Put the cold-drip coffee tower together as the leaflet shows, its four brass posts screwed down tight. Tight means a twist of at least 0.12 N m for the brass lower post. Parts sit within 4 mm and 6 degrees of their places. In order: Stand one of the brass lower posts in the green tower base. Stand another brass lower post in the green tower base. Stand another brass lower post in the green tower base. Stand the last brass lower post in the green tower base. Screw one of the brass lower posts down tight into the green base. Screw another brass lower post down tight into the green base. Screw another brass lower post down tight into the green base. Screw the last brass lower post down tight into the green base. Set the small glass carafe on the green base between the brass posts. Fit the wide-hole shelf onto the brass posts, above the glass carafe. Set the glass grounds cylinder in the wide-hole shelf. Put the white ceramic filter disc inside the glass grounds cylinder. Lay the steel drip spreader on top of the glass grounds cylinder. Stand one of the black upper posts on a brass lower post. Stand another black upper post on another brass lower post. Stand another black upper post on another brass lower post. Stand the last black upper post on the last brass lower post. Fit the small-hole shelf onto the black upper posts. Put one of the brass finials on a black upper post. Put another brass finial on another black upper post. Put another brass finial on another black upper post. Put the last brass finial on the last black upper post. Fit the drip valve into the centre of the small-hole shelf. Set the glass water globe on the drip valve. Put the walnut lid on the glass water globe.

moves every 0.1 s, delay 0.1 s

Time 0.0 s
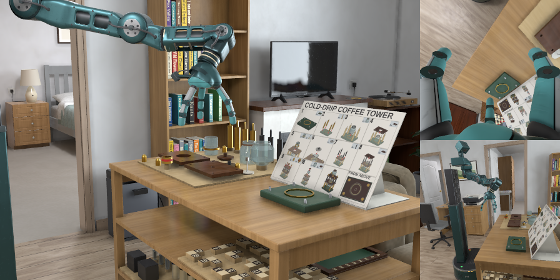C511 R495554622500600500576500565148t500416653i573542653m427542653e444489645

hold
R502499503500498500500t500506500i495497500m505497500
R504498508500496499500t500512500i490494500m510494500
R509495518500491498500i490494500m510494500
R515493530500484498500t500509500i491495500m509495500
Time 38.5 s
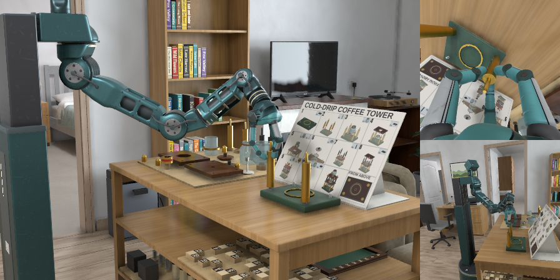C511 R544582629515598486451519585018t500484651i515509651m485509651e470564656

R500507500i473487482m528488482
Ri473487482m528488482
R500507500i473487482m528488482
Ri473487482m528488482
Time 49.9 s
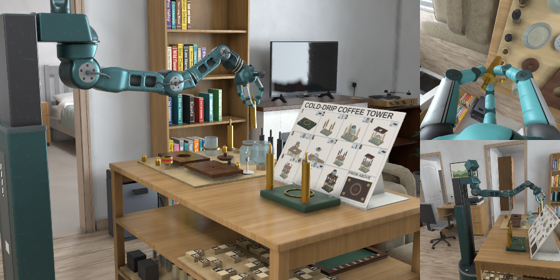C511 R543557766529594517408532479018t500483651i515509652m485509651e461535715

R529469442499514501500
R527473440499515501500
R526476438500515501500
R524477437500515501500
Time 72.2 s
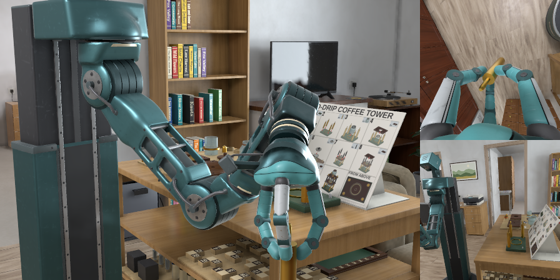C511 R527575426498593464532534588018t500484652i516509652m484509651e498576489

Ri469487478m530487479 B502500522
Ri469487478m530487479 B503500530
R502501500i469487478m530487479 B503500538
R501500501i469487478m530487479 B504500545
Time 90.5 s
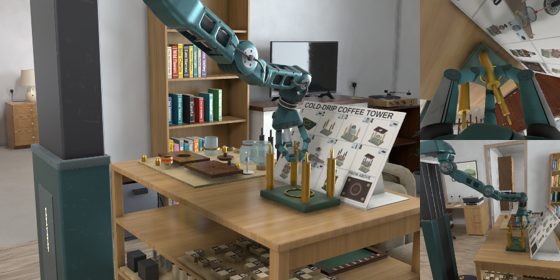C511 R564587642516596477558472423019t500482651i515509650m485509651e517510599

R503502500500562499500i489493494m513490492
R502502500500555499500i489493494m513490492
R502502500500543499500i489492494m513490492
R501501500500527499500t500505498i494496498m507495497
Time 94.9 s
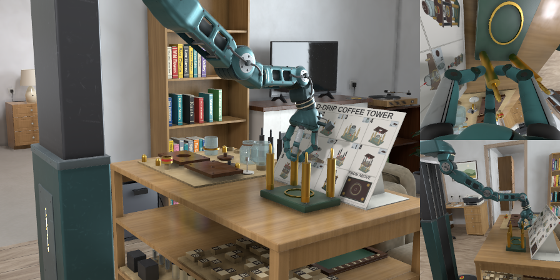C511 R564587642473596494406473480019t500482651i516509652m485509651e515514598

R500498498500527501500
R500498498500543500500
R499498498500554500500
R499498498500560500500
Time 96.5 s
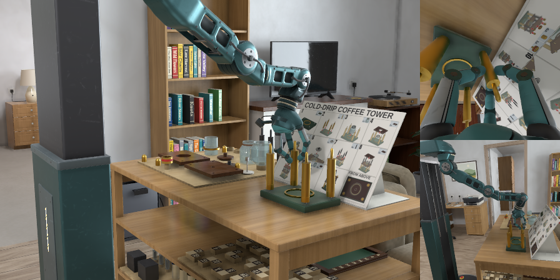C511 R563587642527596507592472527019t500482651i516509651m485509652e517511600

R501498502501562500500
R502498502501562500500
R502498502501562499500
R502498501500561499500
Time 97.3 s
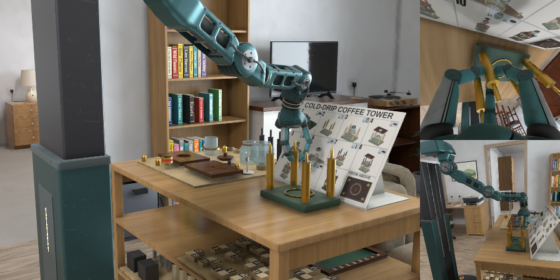C511 R564587642501596472509472405019t500482651i516509652m485509652e516512599

R502498499500536498500t500508497i490493495m509493495
R501498499500520498500t500503499i497498498m503498498
R500498500500505499500t500499500i501500500m499500500
R500499500500488500500t500499500i501501500
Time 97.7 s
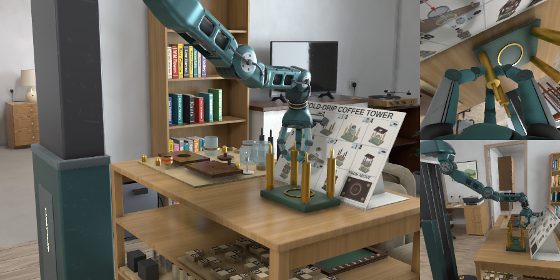C511 R564587642490596474467473410021t500481652i516509652m484509652e515514598

R499499500499474500500t500498500i501501500m499501500
R498499499499458500500t500498500i502501500m498501500
R498500499500446500500t500496499i503502499m497502499
R498501499500440501500
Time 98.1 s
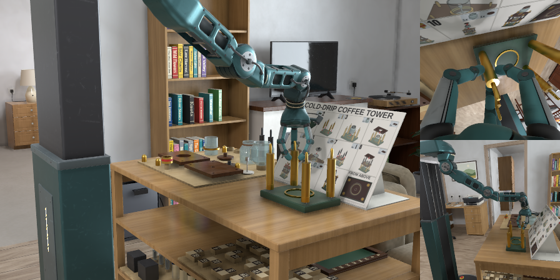C511 R564587642500596472499472404025t500479652i518510652m482510652e516513598

R498501499500439501500t500498500i503501500
R498500499500439501500t500499501m498501501
R498500498501439501500t500499501i502501501m498501501
R499499498500438500500t500499501
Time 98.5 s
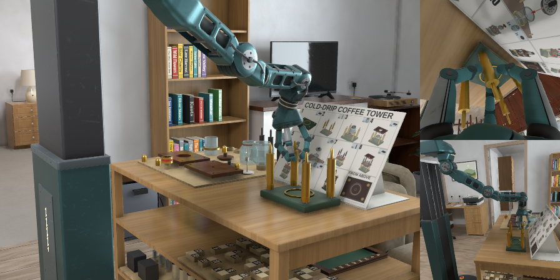C511 R564587642523596484579472445032t500476652i521512652m479512652e517511599

R500499497500438500500t500499500
R500499498500439500500
R500500498500439501500
R500500499499439500500
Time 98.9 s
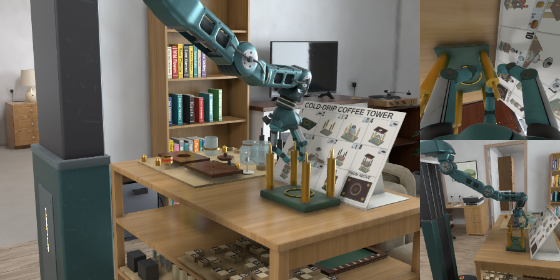C511 R564587642528596505595472516034t500475652i521512652m478513652e517511599

R501499499499439500500
R501500499500439500500
R501500499500439500500
R501500499500438500500
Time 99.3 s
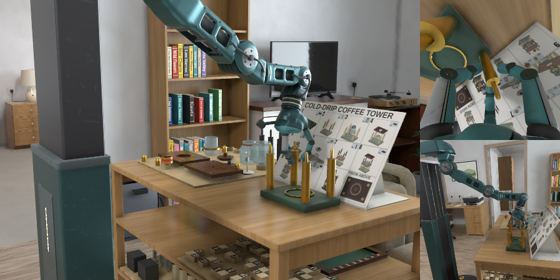C511 R564587642511596526539472588034t500475652i521512652m478513652e517511599

R501499501500438500500
R502499501500439500500
R502500502500439499500
R501500502500438499500
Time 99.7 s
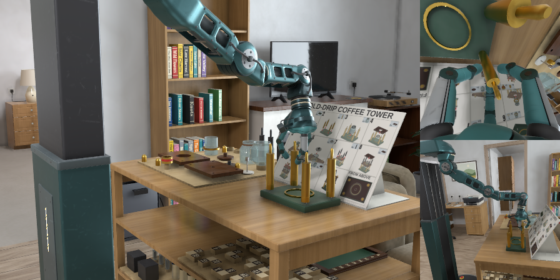C511 R564586642487596525458472586034t500475652i521512652m478513652e516511599

R500500502500439499500
R501500501500439500500
R501501501500441500500t500502500i498499500m502499500
R501500501500451499500t500508500i493496500m507496500
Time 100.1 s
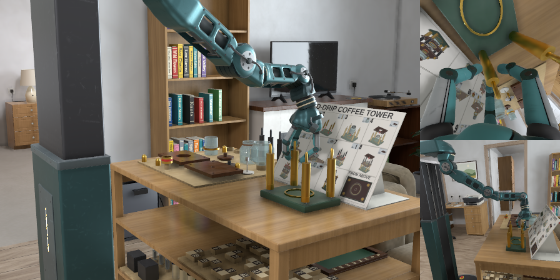C511 R564586642473596509410472532034t500475652i521512652m478513652e516512599

R500500501501464499500t500511500i490494500m510494500
R500500500501480500500t500501499i498499499m502499499
R500500500t500504498i493496497m507496497
Rt500509495i488493492m512493492
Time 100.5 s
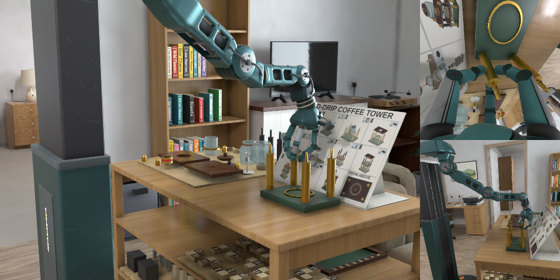C511 R564586642473596494406472480023t500480652i517510653m483510653e515513598

Ri487493493m514492493
hold
hold
R500499499500512500500t500509496i487493493m513492493
R500499499500526500500
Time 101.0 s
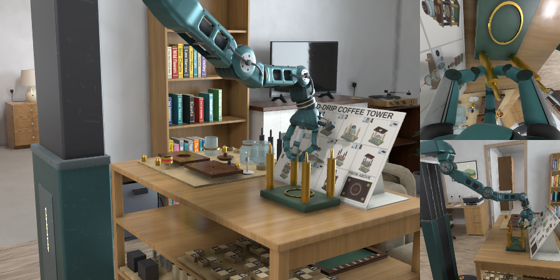C511 R564587642473596495406472481020t500482651i515509651m484509652e515513598

R500499498499543500500i487492493
R499499498499554500500m514492492
R499499498500560500500t500510495i486492492
R498499498500562500500
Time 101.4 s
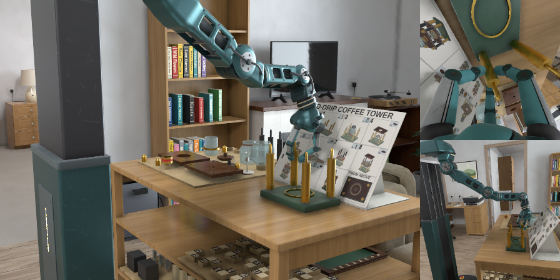C511 R564587642474596509409472532019t500482651i515509651m484509652e515513599

R498499499499562500500
R498499499499561500500
R498499500500561500500
R498499500500561500500
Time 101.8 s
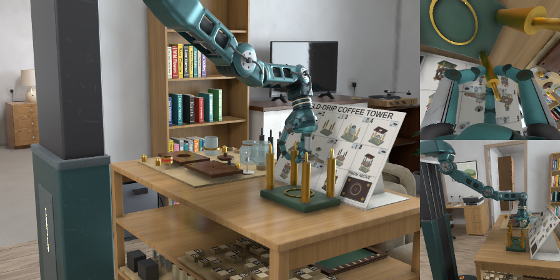C511 R564587642491596526467473590019t500482651i515509651m484509652e516512599

R498499501500562501500
R498499501501562501500
R499499502501561501500
R499499502500561500500
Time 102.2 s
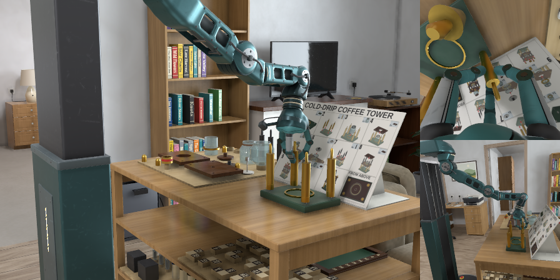C511 R563587642517596522557472577019t500482651i515509651m484509652e516511600

R500499502500562500500
R500499502501562500500
R501499502501562500500
R501499502501562500500
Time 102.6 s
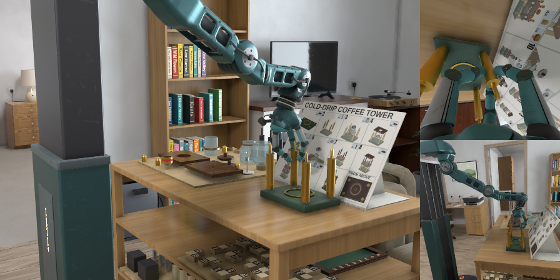C511 R563587642527596504595472517019t500482651i515509651m484509652e517510600

R502499502501562500500
R502499502501562499500
R502499501501562499500
R503499501501562499500
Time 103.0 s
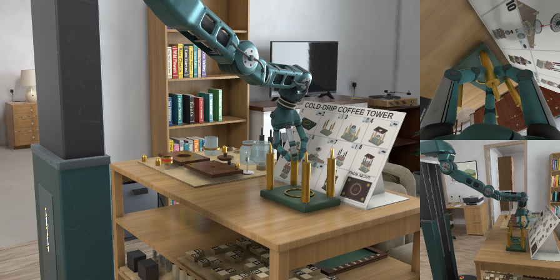C511 R563587642518596478566472430019t500482651i515509651m485509652e517511599

R503499500501562499500
R503499500501559499500
R502499500500549499500
R502499500500536498500t500508497i489494495m511494495
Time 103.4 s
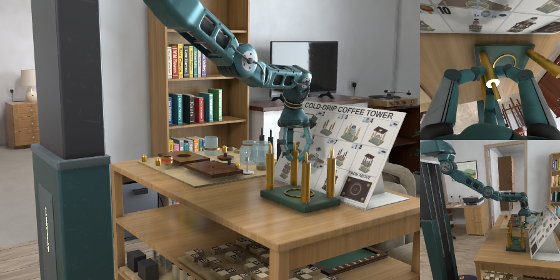C511 R564587642496596472491472404019t500482651i515509651m484509652e516512598

R501499500500520498500t500503499i496498498m504498498
R500499500500505499500t500499500i501500500m499500500
R500499500500489499500t500499500i501501500
R499500500500475500500t500498500i501501500m499501500
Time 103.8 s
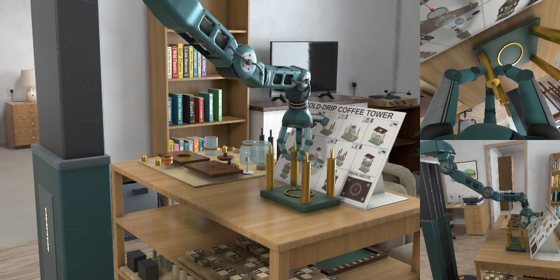C511 R564587642490596474468472409021t500481651i516509652m484509652e516513598

R498500499500459500500t500498500i502501500m498501500
R498500499500446500500t500497500i503502500m497502500
R498500499500440500500
R499500499500438501500
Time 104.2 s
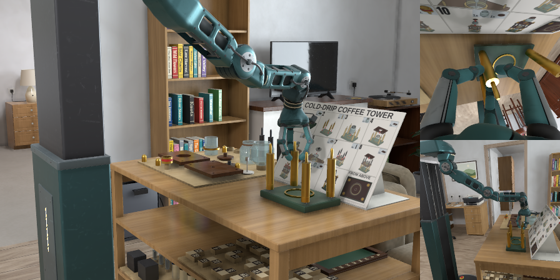C511 R564587642506596472519472406026t500478652i518511652m482511652e516513598

R499500499500438501500t500499500i502501500m498501500
R499500498501439501500t500498500
R499499498500439501500i502501500m498501500
R500499498500439500500t500498501
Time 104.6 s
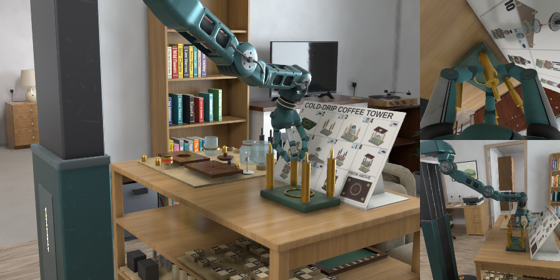C511 R564587642524596487585472455031t500476652i521512652m479512652e516512599

R500499498500439500500i501501501
R500500498500439500500
R500500499499439500500
R501499499499438500500
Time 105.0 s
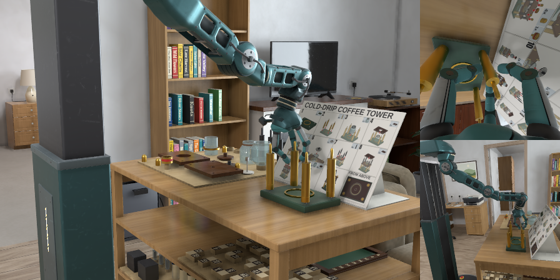C511 R564587642526596511589472536035t500474653i522513653m478513652e517511599

R501499499500438500500
R501500499500439501500
R501500500499439500500
R502499501500438500500
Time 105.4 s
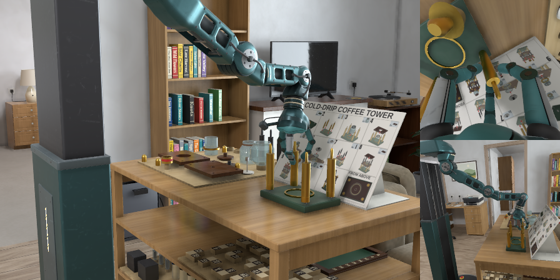C511 R564587642505596527519472594035t500474653i522513653m478513652e517510600

R501501501500438500500
R501500501500439500500
R501500501500439499500
R501500501500439499500
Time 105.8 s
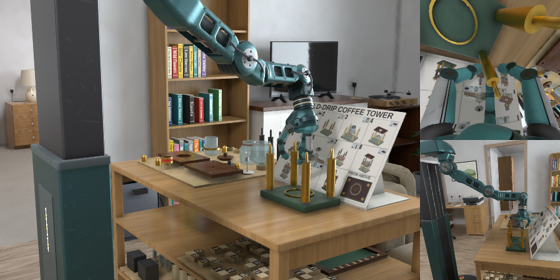C511 R564587642482596521440472575035t500474653i522513653m478513652e516512599

R501500502500439500500
R500500502500441500500t500503500i497498500m502499501
R501500502501451499500t500509500i492495500m507496501
R500500501501464499500t500512500i490494500m510494500
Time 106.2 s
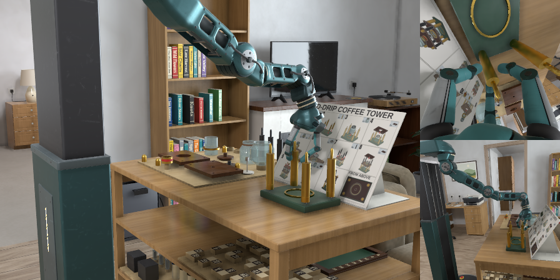C511 R564586642472596503405472513034t500475653i522513653m478513652e516512599

R501500500500480500500t500503499i496498498m504498498
Rt500506497i492495496m508496496
Rt500510494i487492492m512493493
Rt500511495i486492493m513492493
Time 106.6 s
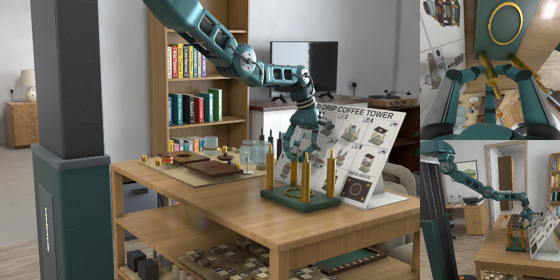C511 R564587642473596493406472480021t500481652i516509652m484509652e516513599

hold
hold
R500499499501512500500
R500499499500526500500
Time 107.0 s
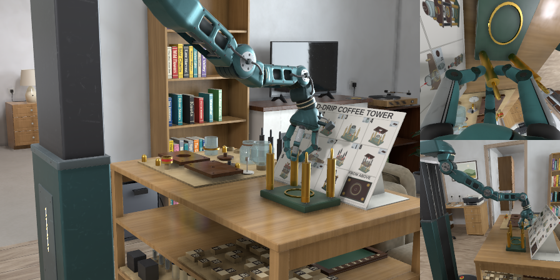C511 R564587642473596496405472485020t500482652i515509652m484509652e515513598

R499499498500543500500
R499499498500554500500
R499499498500560500500t500512495i486491492m514491492
R498499498499561500500
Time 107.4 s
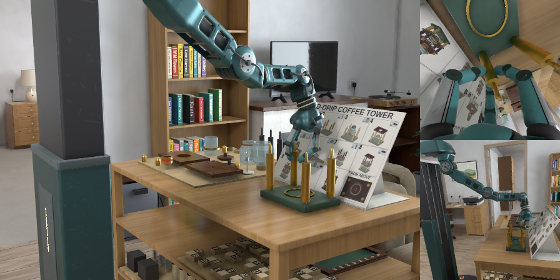C511 R564587642476596515418472550019t500482652i515509652m484509652e515513598

R498499499499562500500
R498499500500562500500
R498499500500562500500
R498499500500561501500
